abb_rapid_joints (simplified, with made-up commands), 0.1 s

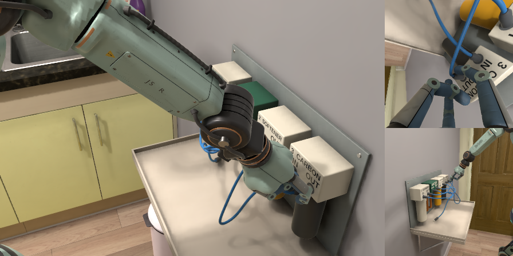R joints 7 15 110 27 17 -37, 570 -37 1045, 54 6 -84, 83 10 54, 30, tips 0 28 102, 18 10 147, -18 10 146. Torso joints 285. Camera 270 -487 1564, 20 79 -58, 97 -26 -2
MoveAbsJ [6.8,15.5,109.9,27.3,16.9,-37.0], v10, fine, tool0;
g_MoveTo 30.2;
Set_thumb [0.0,27.9,102.2];
Set_index [17.8,10.4,147.0];
Set_middle [-18.1,10.0,146.4];
Set_torso [284.6];

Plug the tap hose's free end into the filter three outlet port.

MoveAbsJ [6.7,15.5,109.8,27.2,17.0,-36.9], v10, fine, tool0;
g_MoveTo 27.5;
Set_thumb [0.0,27.4,102.8];
Set_index [14.8,8.4,146.0];
Set_middle [-15.1,8.9,146.4];
